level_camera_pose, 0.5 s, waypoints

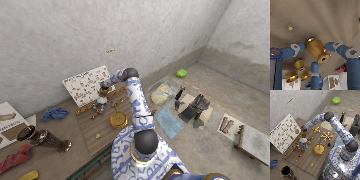R -325 761 431, -30 85 -43, -49 -52 -70, 51, tips 0 -34 146, 29 17 147, -29 16 146. Base. Camera 826, 0 75 66, 100 0 0
R419690358470585457451448430051t500500500i500500500m500500500 B500500500

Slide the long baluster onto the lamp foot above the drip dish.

R417695355470585457451448430050t500501500i499499500m501500500
